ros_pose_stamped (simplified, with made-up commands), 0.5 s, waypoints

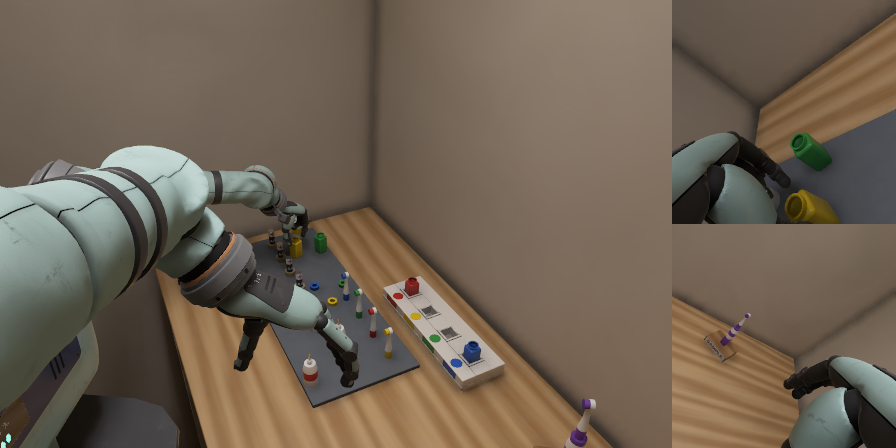R 342 33 1205, 0 0 -100, 100 0 0, 81, tips 13 -10 103, 18 89 104, 3 90 105. L 207 738 864, 0 0 -100, -54 -84 0, 22, tips 12 -16 104, 12 -64 105, 6 -36 62. Base. Camera 423 -310 1586, -10 84 -54, 99 10 -2
right_pose: {position: {x: 0.3416, y: 0.0333, z: 1.2049}, orientation: {x: 0.707, y: 0.707, z: -0.002, w: 0.000}}
right_gripper: {position: 0.0806}
right_thumb: {thumb_x: 0.0126, thumb_y: -0.0103, thumb_z: 0.1033}
right_index: {index_x: 0.0178, index_y: 0.0890, index_z: 0.1043}
right_middle: {middle_x: 0.0034, middle_y: 0.0896, middle_z: 0.1053}
left_pose: {position: {x: 0.2073, y: 0.7376, z: 0.8644}, orientation: {x: 0.960, y: -0.279, z: 0.001, w: 0.000}}
left_gripper: {position: 0.0217}
left_thumb: {thumb_x: 0.0123, thumb_y: -0.0156, thumb_z: 0.1043}
left_index: {index_x: 0.0125, index_y: -0.0635, index_z: 0.1051}
left_middle: {middle_x: 0.0056, middle_y: -0.0363, middle_z: 0.0621}
base: {forward: 0.0000, left: 0.0000, turn_left: 0.000}

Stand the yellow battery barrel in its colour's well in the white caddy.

right_pose: {position: {x: 0.3414, y: 0.0334, z: 1.2049}, orientation: {x: 0.707, y: 0.707, z: -0.002, w: 0.000}}
left_pose: {position: {x: 0.2071, y: 0.7376, z: 0.8518}, orientation: {x: 0.960, y: -0.279, z: 0.001, w: 0.000}}
left_gripper: {position: 0.0102}
left_thumb: {thumb_x: 0.0124, thumb_y: -0.0226, thumb_z: 0.1043}
left_index: {index_x: 0.0126, index_y: -0.0554, index_z: 0.1051}
left_middle: {middle_x: 0.0056, middle_y: -0.0362, middle_z: 0.0614}
